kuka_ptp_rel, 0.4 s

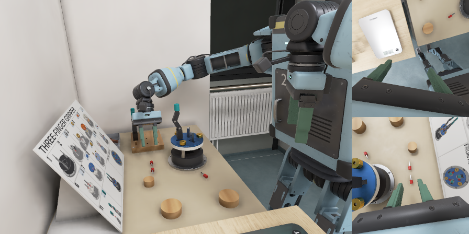R joints 79 44 -84 71 -75 66 111, 539 -253 87, 4 46 -89, 100 -2 3, 38. L joints 98 50 -74 134 -78 101 -129, 291 194 282, 0 0 -100, -57 -82 0, 94. Torso joints 520. Base. Camera 663 553 473, -26 -91 -33, -96 29 -4

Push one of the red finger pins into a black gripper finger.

R: PTP_REL {A1 -4.16, A2 -2.18, A3 0.15, A4 -5.59, A5 1.29, A6 -2.88, A7 -1.92}
L: PTP_REL {A1 0.01, A2 -0.08, A3 -0.02, A4 -0.03, A5 0.00, A6 0.01, A7 0.06}
